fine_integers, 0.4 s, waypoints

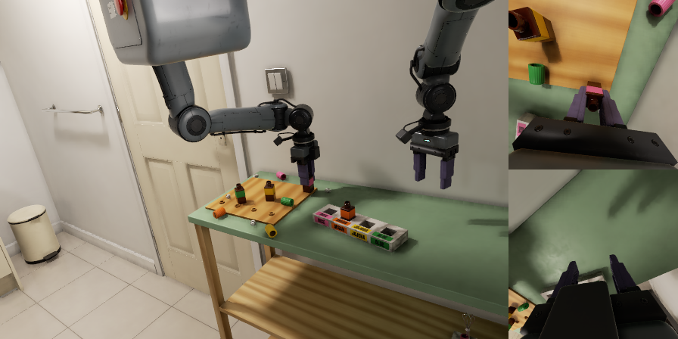R 527 -145 125, 0 0 -100, 0 -100 0, 60. L 417 226 52, 0 0 -100, 92 38 0, 27. Base. Camera -231 -683 538, 42 83 -36, 86 -50 -14
52726,-14517,12529,-31415,13,10,6000,41724,22643,5243,-17458,-26104,13,2702,0,0,0

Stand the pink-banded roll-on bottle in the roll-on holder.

52733,-14558,12537,-31416,13,10,6000,39843,16850,8188,-18323,-25527,57,0,-11,3,1
